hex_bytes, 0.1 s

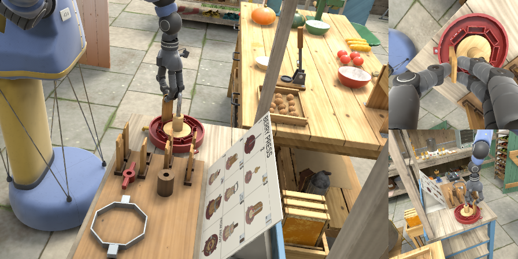R -25 678 1163, 4 100 -4, 60 -6 -79, 6, tips 0 -14 177, 15 14 178, -15 15 178. Base. Camera 1689, 6 58 81, 99 -10 0

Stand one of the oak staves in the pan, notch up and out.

800800800800800800EA08007E7801800814801800814801800800800
